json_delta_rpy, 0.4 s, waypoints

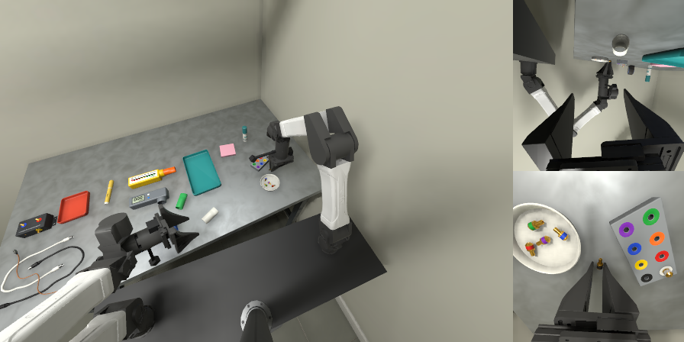R 447 -256 12, 0 -6 -100, 100 -7 0, 15. L 259 127 104, 28 -91 -31, 91 36 -20, 75. Camera 21 -24 695, 53 -19 -83, -34 -94 0

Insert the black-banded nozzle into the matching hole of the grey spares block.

{"right": {"position": {"x": -0.1, "y": -5.5, "z": 1.5}, "rotation": {"roll": 24.4, "pitch": -0.9, "yaw": -0.6}}, "left": {"position": {"x": -0.1, "y": 0.0, "z": 0.0}}}
